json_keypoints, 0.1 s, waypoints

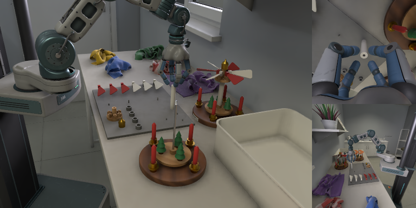R 566 193 141, 0 0 -100, 37 -93 0, 36, tips 0 -27 157, 27 0 158, 0 27 157, -27 0 158. Base. Camera 683 -854 563, -16 88 -45, 98 19 3
{"arm": {"points": [566.0, 192.8, 260.7, 556.1, 218.8, 140.7, 576.6, 167.0, 140.7], "thumb": [0.0, -27.2, 157.4], "index": [27.3, 0.0, 157.7], "middle": [0.0, 27.5, 157.5], "ring": [-27.3, 0.0, 157.6]}, "base": [0.0, 0.0, 0.000]}

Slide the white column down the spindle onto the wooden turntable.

{"arm": {"points": [566.9, 193.1, 219.2, 556.3, 218.7, 99.2, 576.8, 166.7, 99.3], "thumb": [0.0, -27.2, 157.8], "index": [27.4, 0.0, 157.6], "middle": [0.0, 28.0, 158.2], "ring": [-27.1, 0.0, 157.7]}, "base": [0.0, 0.0, 0.001]}
